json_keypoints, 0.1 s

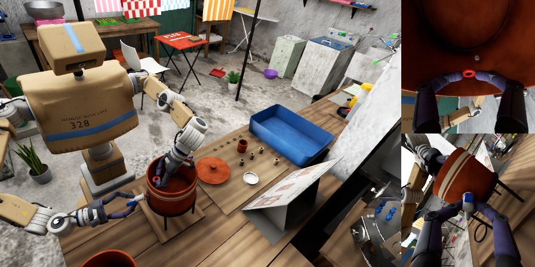R 504 -17 179, 23 97 7, 54 -7 -84, 14, tips 0 -15 145, 0 15 146. L 509 85 239, -24 -44 -86, 87 -49 0, 20, tips 0 20 130, 0 -17 130. Base. Camera 970 -132 907, -57 50 -65, 60 79 9
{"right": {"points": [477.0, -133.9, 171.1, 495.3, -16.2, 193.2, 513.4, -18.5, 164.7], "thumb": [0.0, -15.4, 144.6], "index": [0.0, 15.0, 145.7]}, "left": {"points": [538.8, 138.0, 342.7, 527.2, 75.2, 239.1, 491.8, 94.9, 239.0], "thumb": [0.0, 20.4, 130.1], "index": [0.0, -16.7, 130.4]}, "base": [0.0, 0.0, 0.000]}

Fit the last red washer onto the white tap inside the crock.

{"right": {"points": [476.9, -133.9, 171.6, 498.9, -16.6, 187.8, 509.6, -18.0, 171.0], "thumb": [0.0, 11.3, 129.9], "index": [0.0, -21.5, 124.2]}, "left": {"points": [539.5, 137.7, 347.7, 521.5, 78.5, 244.0, 499.0, 91.0, 244.0], "thumb": [0.0, 18.3, 129.1], "index": [0.0, -13.7, 129.7]}}
